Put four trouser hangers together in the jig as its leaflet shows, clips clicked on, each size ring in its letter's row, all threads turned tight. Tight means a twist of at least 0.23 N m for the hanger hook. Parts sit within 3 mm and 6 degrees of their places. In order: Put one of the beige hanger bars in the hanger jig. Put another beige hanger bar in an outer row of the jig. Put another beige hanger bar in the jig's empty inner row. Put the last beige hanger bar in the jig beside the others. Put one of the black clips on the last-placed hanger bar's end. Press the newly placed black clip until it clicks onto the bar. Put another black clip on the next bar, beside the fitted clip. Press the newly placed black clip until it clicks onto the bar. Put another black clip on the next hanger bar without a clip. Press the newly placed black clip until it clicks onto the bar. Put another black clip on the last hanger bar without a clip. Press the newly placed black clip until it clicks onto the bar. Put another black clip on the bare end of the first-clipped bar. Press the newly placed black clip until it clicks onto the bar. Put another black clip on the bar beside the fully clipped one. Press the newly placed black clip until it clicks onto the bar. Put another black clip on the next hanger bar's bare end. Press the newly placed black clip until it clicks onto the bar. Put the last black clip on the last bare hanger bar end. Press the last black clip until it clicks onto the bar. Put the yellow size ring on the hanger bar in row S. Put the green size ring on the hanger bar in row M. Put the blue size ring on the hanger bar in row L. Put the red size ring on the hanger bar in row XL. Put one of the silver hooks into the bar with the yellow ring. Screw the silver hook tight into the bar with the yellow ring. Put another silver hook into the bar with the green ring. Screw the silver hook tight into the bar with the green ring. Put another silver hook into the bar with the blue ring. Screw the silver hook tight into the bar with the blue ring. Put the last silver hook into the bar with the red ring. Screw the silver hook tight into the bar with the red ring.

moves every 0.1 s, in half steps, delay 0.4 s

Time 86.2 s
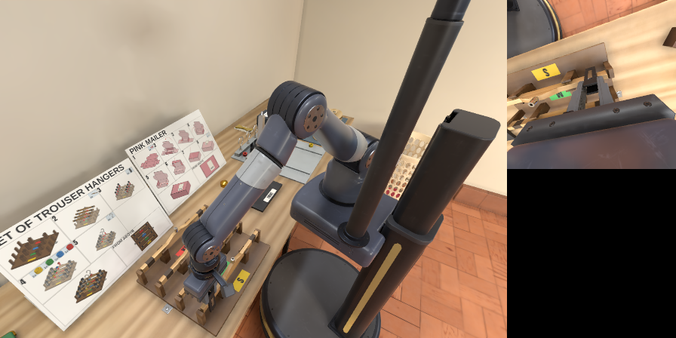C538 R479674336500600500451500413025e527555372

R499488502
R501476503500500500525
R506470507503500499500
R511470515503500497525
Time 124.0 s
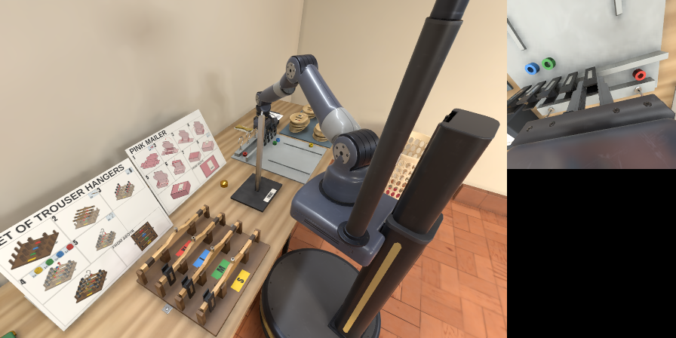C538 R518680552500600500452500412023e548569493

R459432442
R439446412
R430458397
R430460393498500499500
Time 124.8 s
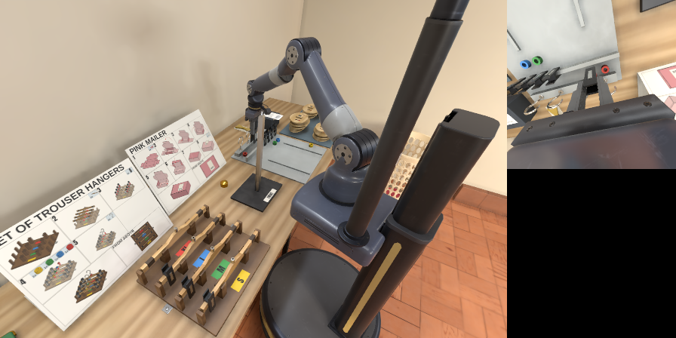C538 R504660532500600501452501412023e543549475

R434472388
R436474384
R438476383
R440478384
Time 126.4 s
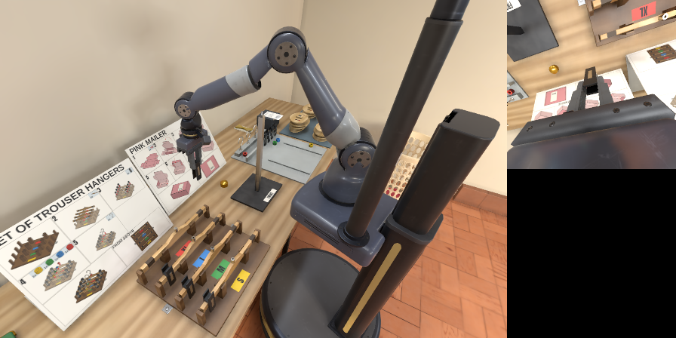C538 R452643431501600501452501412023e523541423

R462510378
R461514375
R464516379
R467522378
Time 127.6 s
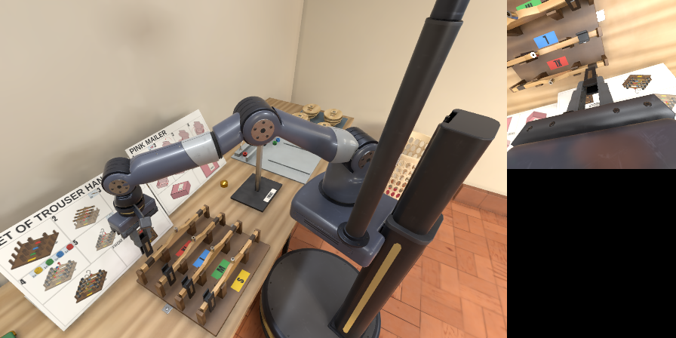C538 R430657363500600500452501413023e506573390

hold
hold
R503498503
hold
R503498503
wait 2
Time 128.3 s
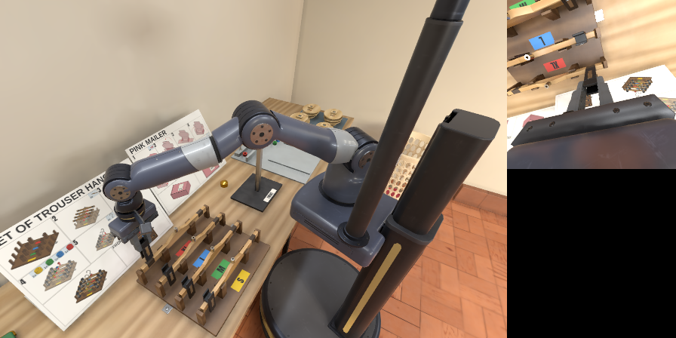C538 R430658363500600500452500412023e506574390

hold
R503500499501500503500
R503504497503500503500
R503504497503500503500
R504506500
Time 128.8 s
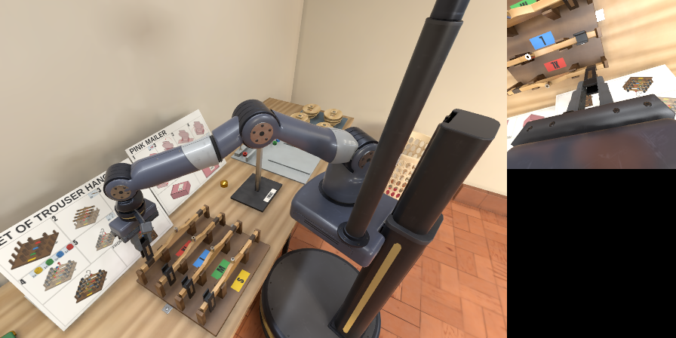C538 R430658363500600500452500412023e506573390

R504508502
R502512501
R502516501
R502518501
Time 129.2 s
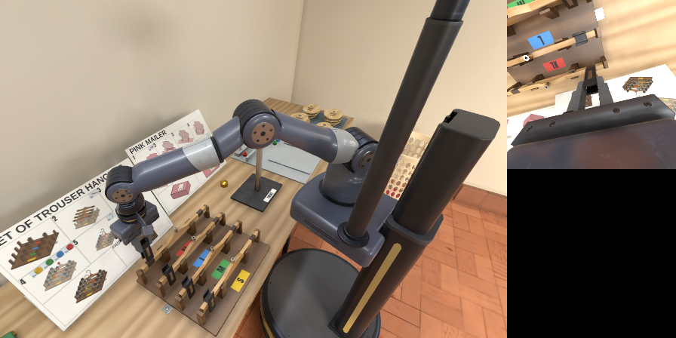C538 R431659362498600502452501412023e507573389

R502524501
R502530501
R502536501
R502536501
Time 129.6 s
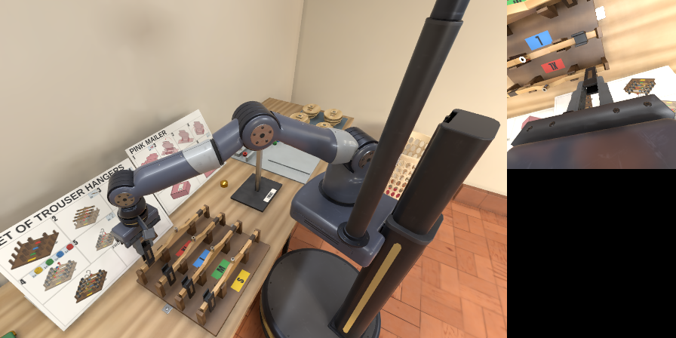C538 R431663362498600502452501412023e506575389

R502532501
R502526501
R502512501
hold
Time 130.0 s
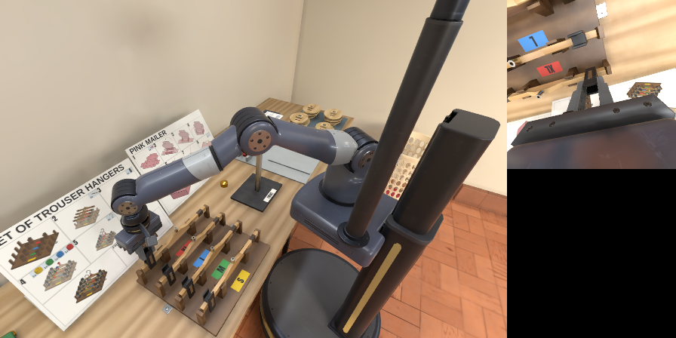C538 R431671362498600502452501412023e505579388

hold
R502498501500500500511
hold
hold
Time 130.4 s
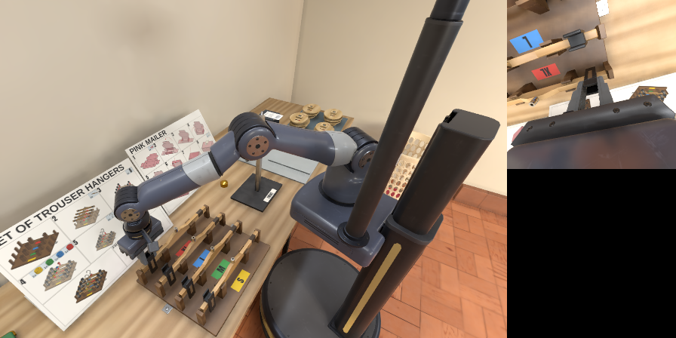C538 R431674362498600502452501412023e504581388

hold
R504496502500500500517
R502488501
R502476501500500500525
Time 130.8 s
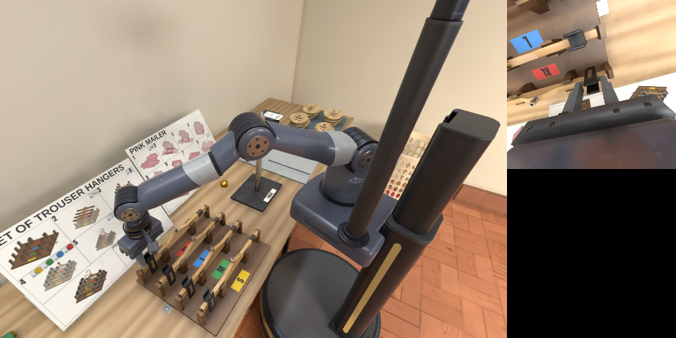C538 R431674362498600502452501412034e504581388

R506470507502500496500
R511470515500500494525
R519478532500500494500
R526486546501500498525
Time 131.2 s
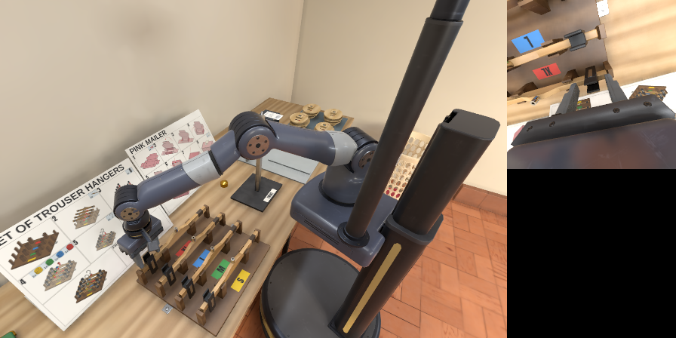C538 R431673362498600502452501412055e504580388

R528494553
R526500552500500500516
R518502534
R508502512
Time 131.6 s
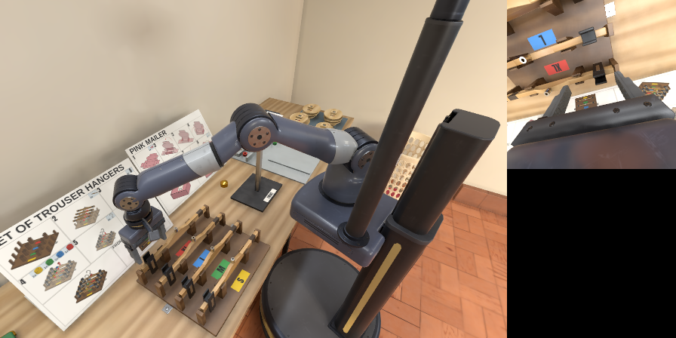C538 R434668369502600502452503412093e506573392

R502514501
R502524501
R502520501
hold
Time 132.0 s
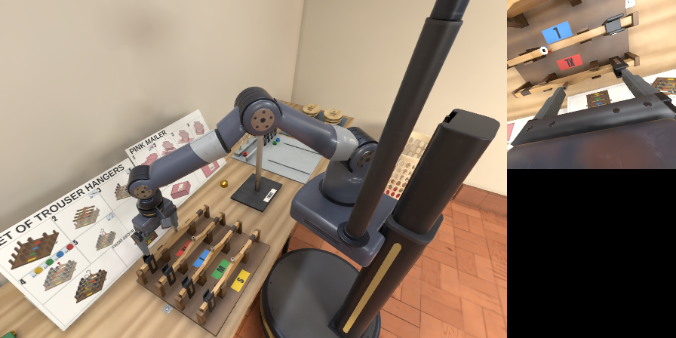C538 R438668376502600502452503412109e507567395

hold
R503494499
R505478504500500500497
R509456525
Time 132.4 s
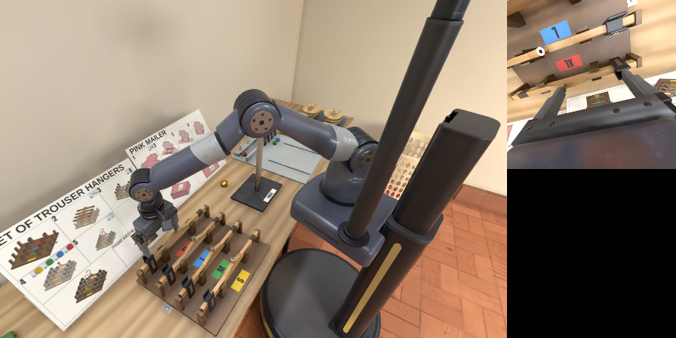C538 R437670376502600502452503412110e507569395

R515444556500500500493
R525456591
R534474616500500500495
R539484629
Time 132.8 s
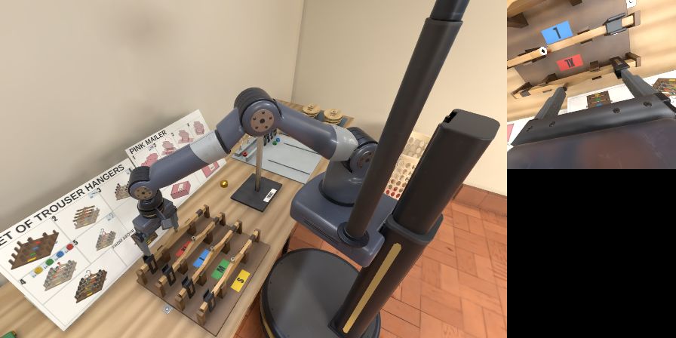C538 R438666378502600502452503412107e508565396

R541486630500500500495
R544486629
R543488624502500501494
R547490626
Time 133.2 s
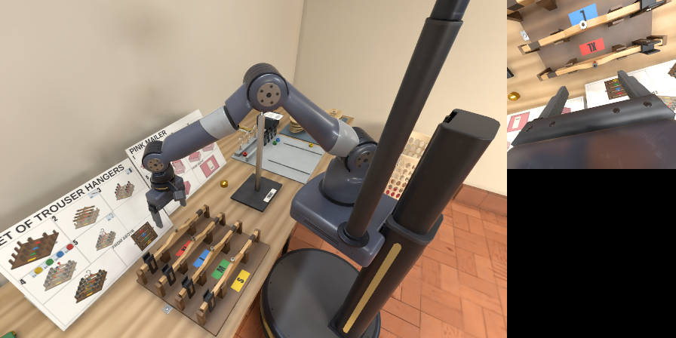C538 R443660397502600502452502412096e512556405

R549490627500500500495
R548492624500500500500
R550494623502500501495
R554496625
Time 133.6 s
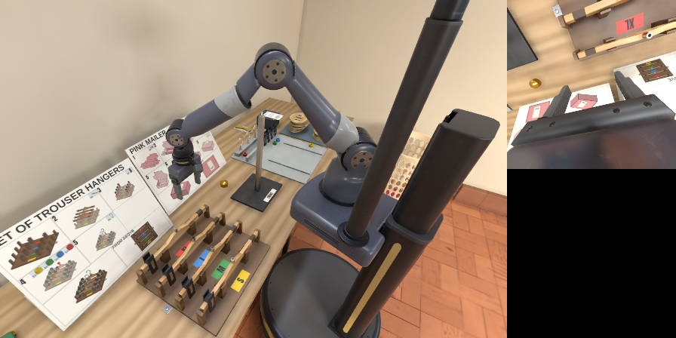C538 R453657428501600502452502412085e519546423

R555496623500500500494
R558498622
R558498622500500500495
R560500621
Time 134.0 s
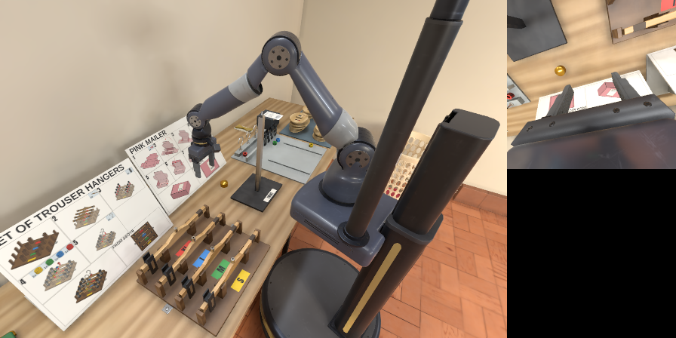C538 R464656455501600501452501412075e525542436

R562502617502500501495
R565504620
R564504618501500498494
R566506617
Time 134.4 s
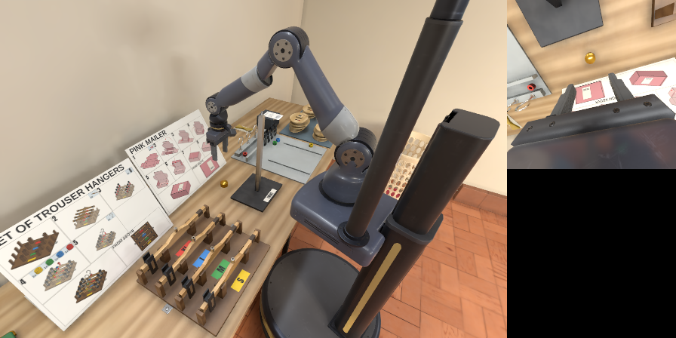C538 R475656481501600500452500412064e530542450

R569508615502500501495
R571510616
R571510614500500500495
R571512610
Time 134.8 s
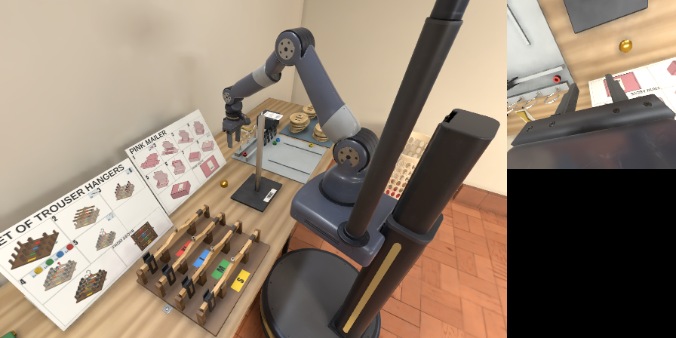C538 R489657507501600500452501412053e536545463

R572512608502500501494
R576514610502500501500
R576516608500500500497
R569522594
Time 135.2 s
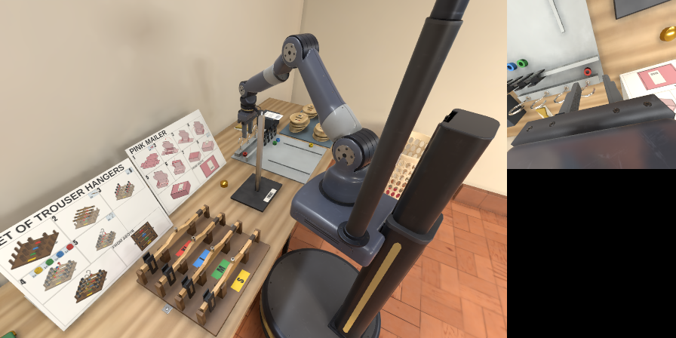C538 R503660532500600499452500412043e543551477

R558526579
R535528547
R519528523
R506516507
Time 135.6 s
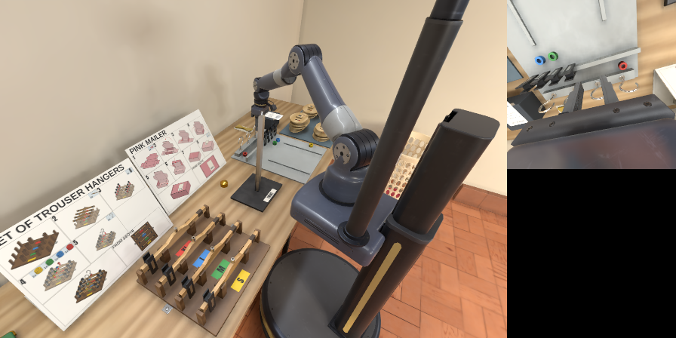C538 R517663553500600499452499412034e549559487

R502506501
hold
hold
hold
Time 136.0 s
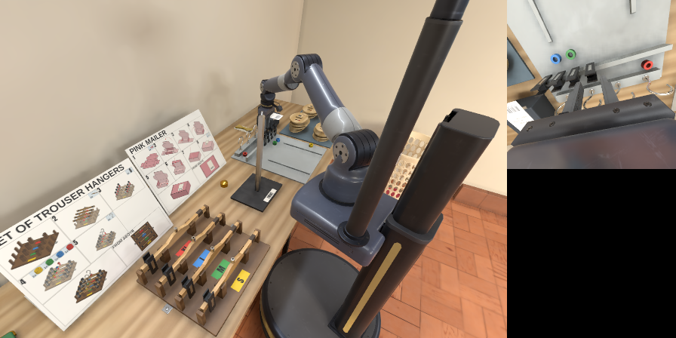C538 R524670562500600499452499412034e553569495

hold
R500498496
hold
R500498496
hold
R501498498
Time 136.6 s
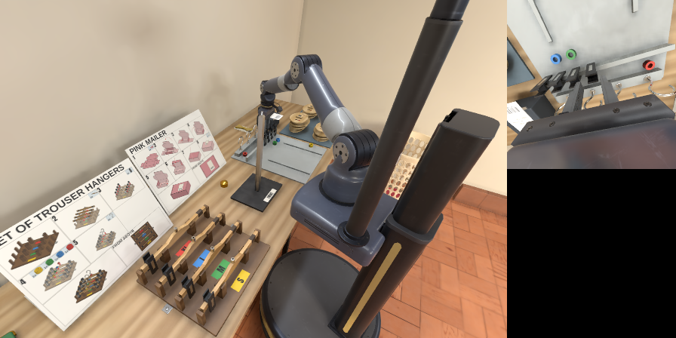C538 R524670562500600500452500412034e553569495

hold
R501504498
R500512500500502500500
R502524501
R502536501
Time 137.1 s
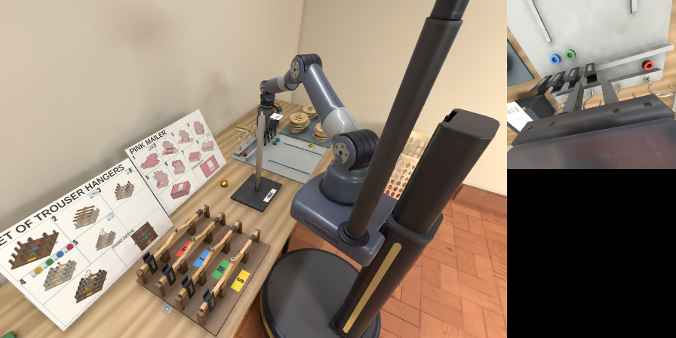C538 R524670561500600500452500412034e553569495

R503538499502500501500
R501530498
R501518498
hold
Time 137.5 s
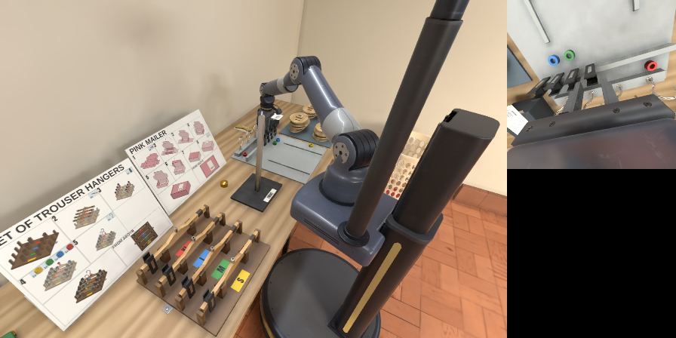C538 R524675562500600499452499413034e552572496

hold
R501496498500500500466
hold
hold
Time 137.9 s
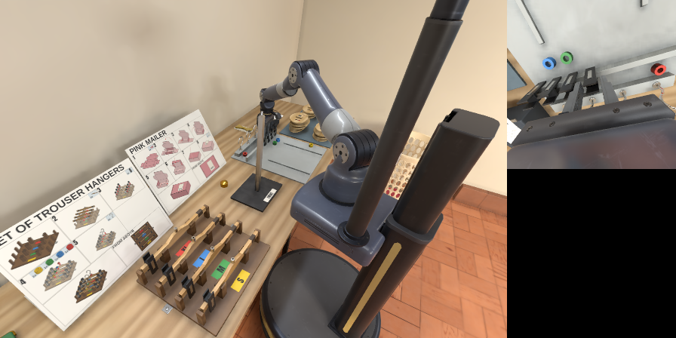C538 R524680562500600500452500413034e552575497

hold
hold
hold
R501484498
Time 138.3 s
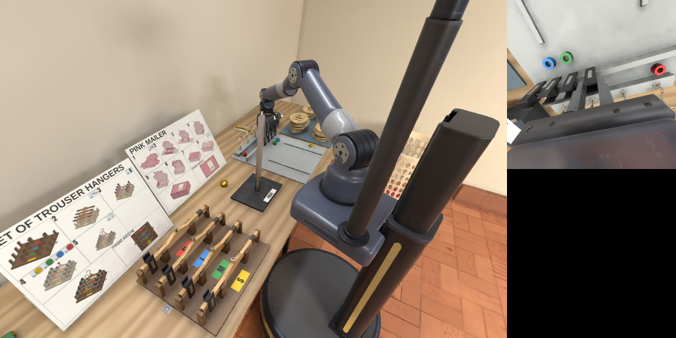C538 R524680562500600500452500413023e552574497

R503466497
R508442490
R520426478
R545426449
R565440423
R572448406
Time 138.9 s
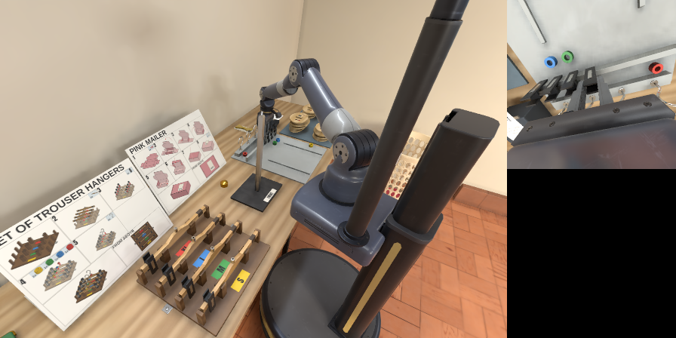C538 R524675561500600500452500413023e553569495

R568452399
R560454393
R553458388
R545462382
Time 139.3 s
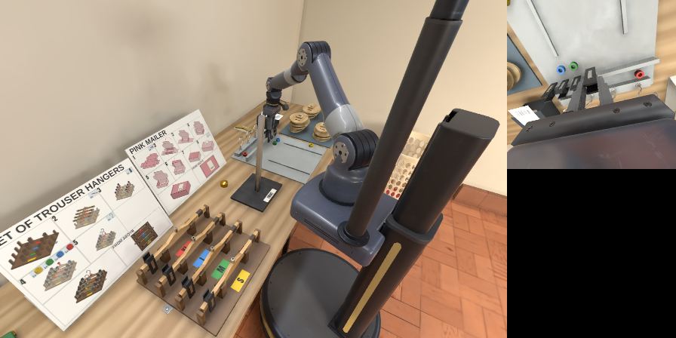C538 R534660549500600501452500413023e561549484

R536464378
R522470375
R509476374
R497482373
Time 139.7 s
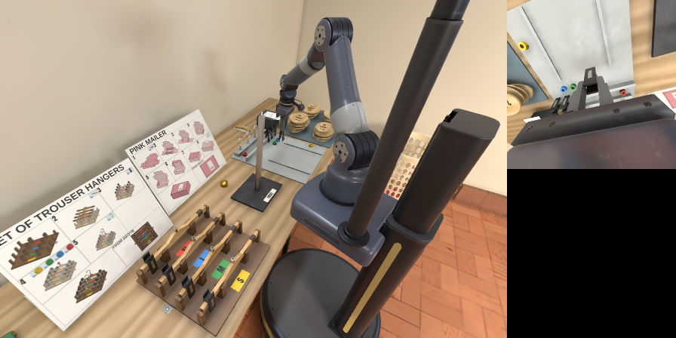C538 R545652529500600501452500413023e567535472

R487488371
R476494371
R469496372
R460500377
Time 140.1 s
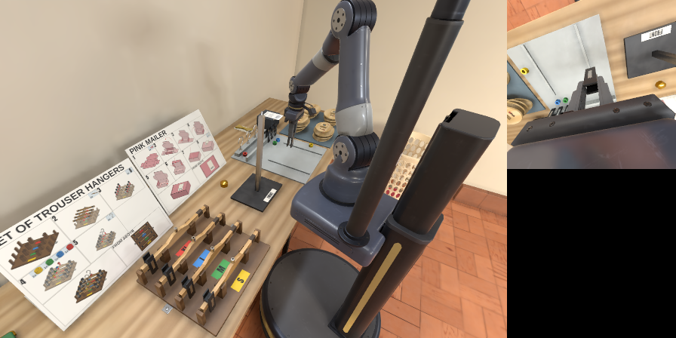C538 R551645499500600501452501413023e573521447

R453504379
R446508380
R444510379
R441510382
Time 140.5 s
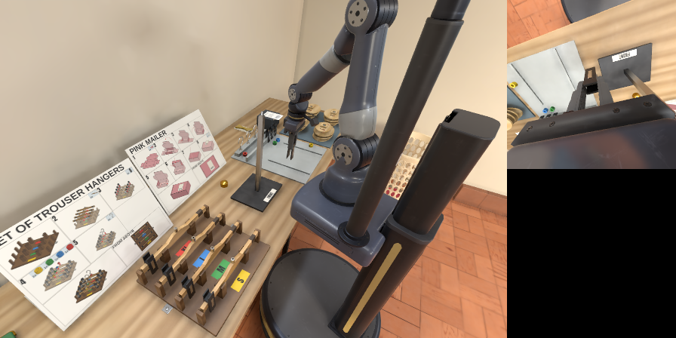C538 R546644472500600501452501413023e576517430

R438510383
R438512383496500500500
R440512384
R439512381
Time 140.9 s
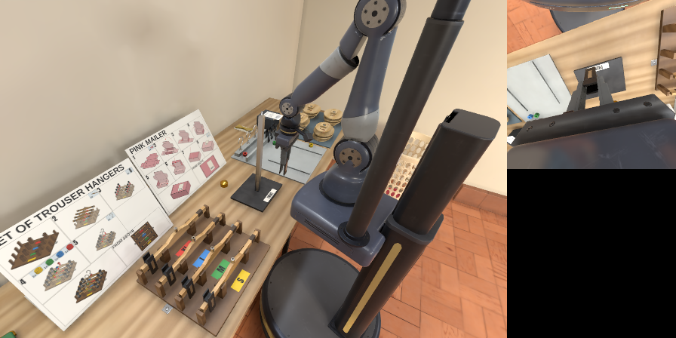C538 R535646446501600502452502412023e575516424

R440510379
R444510381
R448510381
R458520398
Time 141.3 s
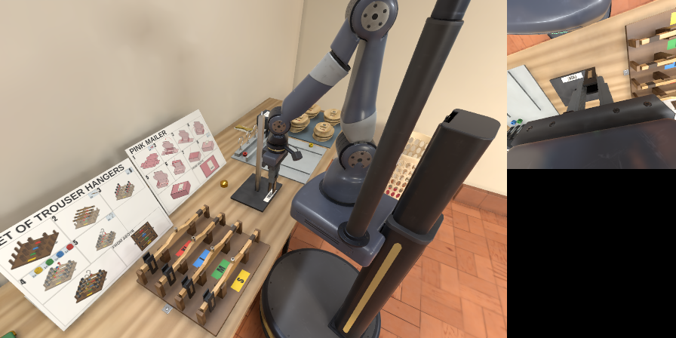C538 R524648425501600502452502412023e568518420

R466530414
R480536448
R492534477497500501500
R498520495
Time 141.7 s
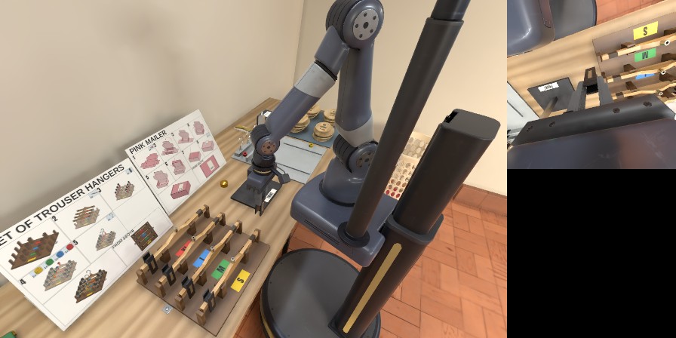C538 R512651397501600502452502412023e554522408

hold
hold
hold
hold
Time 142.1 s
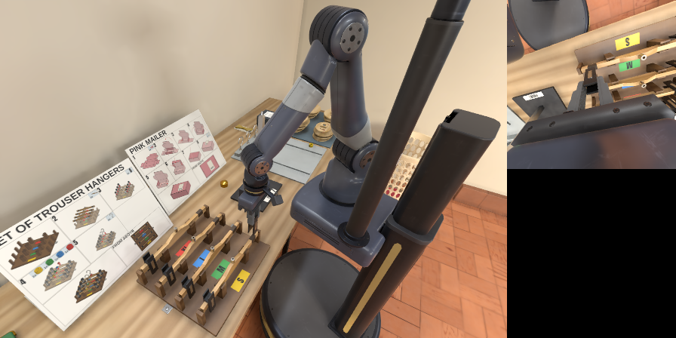C538 R508658387501600501452501412023e547526403

hold
R501500503
hold
R501500503
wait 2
R502506501
R504514500
R504516500
R502514501
